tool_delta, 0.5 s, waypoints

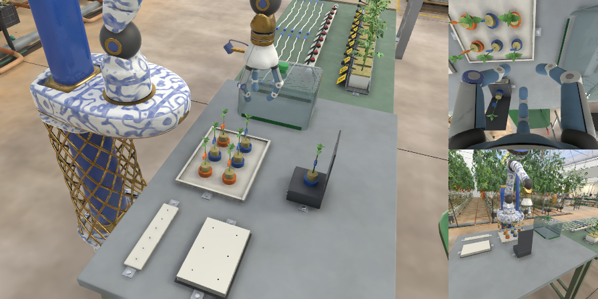R 106 522 857, 1 100 0, 80 -1 60, 50, tips 0 -33 147, 28 16 147, -28 17 147. Base. Camera 719, 2 65 76, 100 -3 0

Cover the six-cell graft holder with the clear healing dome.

R588675474502501506501t500500500i500500500m500500500 B500500500
